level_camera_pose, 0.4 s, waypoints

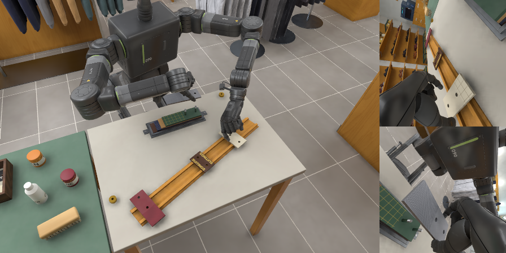R 0 727 794, 47 86 18, -36 0 93, 33, tips 15 14 124, 15 79 125, 6 45 63, -10 42 56, -22 42 51. L 183 825 663, 36 85 -39, 73 0 68, 45, tips 15 -6 125, 15 -87 125, 7 -44 74, -10 -40 66, -21 -39 59. Base. Camera 872, 0 76 65, 100 0 0
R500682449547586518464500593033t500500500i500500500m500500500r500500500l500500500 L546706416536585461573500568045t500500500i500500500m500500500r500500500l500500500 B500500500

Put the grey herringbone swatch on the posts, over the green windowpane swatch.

R500682451546587519462500593018t501522497i502477495l501499500 L546706416536585461574500568044i499500500 B499500500
